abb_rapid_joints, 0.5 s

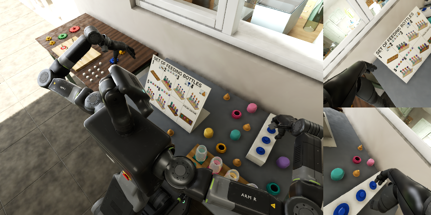R joints 96 74 -95 91 102 -52 -17, 511 -394 156, -1 1 -100, 86 51 -1, 50, tips 15 14 124, 23 80 126, 6 79 125, -10 40 66, -22 39 60. L joints 100 103 -70 118 103 -77 -2, 329 432 293, 0 0 -100, -94 34 0, 96, tips 15 12 123, 21 -106 124, 4 -106 125, -13 -107 122, -28 -104 102. Torso joints 276. Base. Camera -105 -338 974, 38 45 -81, 67 -74 -10
T_ROB_R: MoveAbsJ [95.6,73.5,-94.9,90.8,101.5,-52.2,-17.2], vmax, fine, tool0;
T_ROB_R: g_MoveTo 49.9;
T_ROB_R: Set_thumb [14.5,14.4,124.4];
T_ROB_R: Set_index [23.3,79.6,125.6];
T_ROB_R: Set_middle [6.0,78.9,125.2];
T_ROB_R: Set_ring [-10.2,40.4,65.8];
T_ROB_R: Set_little [-21.6,39.2,59.5];
T_ROB_L: MoveAbsJ [100.2,103.2,-70.3,118.4,103.5,-77.0,-2.1], vmax, fine, tool0;
T_ROB_L: g_MoveTo 96.0;
T_ROB_L: Set_thumb [15.1,12.0,123.1];
T_ROB_L: Set_index [21.1,-105.7,124.2];
T_ROB_L: Set_middle [4.0,-106.2,125.3];
T_ROB_L: Set_ring [-12.5,-106.9,121.5];
T_ROB_L: Set_little [-28.1,-104.4,102.2];
Set_torso [276.1];
Set_base [0.0,0.0,0.0];

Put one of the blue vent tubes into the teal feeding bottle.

T_ROB_R: MoveAbsJ [91.6,51.9,-95.1,63.3,99.6,-47.8,-12.3], vmax, fine, tool0;
T_ROB_R: g_MoveTo 50.0;
T_ROB_R: Set_thumb [14.6,14.0,124.4];
T_ROB_R: Set_index [23.8,79.6,125.5];
T_ROB_R: Set_middle [6.0,79.0,125.1];
T_ROB_R: Set_ring [-10.4,40.3,65.0];
T_ROB_R: Set_little [-20.7,39.1,59.0];
